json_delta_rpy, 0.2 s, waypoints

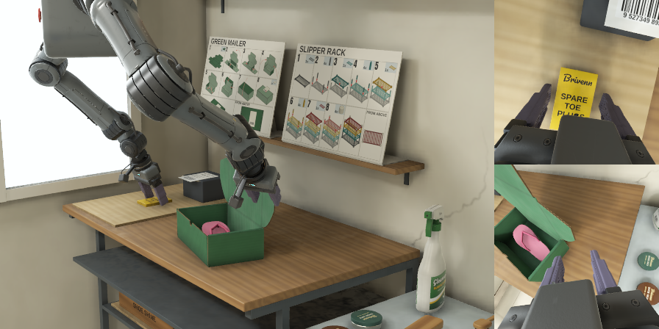R 413 -160 204, 39 62 -68, 82 -57 -4, 45. L 211 541 25, 34 16 -93, 44 -90 0, 81. Base. Camera -10 -1869 695, 21 95 -23, 98 -22 0

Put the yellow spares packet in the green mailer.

{"right": {"position": {"x": 0.0, "y": 0.0, "z": 0.1}}, "left": {"position": {"x": 0.3, "y": 0.9, "z": 0.0}, "rotation": {"roll": 0.1, "pitch": 0.5, "yaw": 0.0}, "grip": 0.58}, "base": {"forward": 0.0, "left": 0.1, "turn_left": 0.0}}
